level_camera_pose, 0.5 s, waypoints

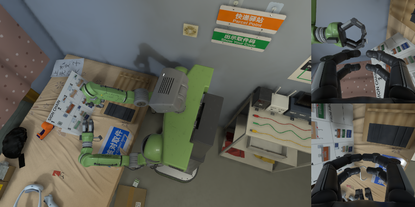R -490 1153 554, -23 97 11, 95 24 -17, 0, tips 18 -8 130, 18 5 130, -18 15 131, -18 -15 131. L -518 1140 435, -6 -7 100, -24 97 5, 10, tips 18 13 130, 18 -13 130, -18 -13 130, -18 14 131. Base. Camera 1416, -6 90 43, 100 7 0
R378788389477597511595524483000t500500500i500500500m500500500r500500500 L370785359494493600476597505010t500500500i500500500m500500500r500500500 B500500500

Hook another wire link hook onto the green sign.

R378788389477597511595525480000t500501500i500498498m500496498r500504498 L371786361494493600475597505010i500499500
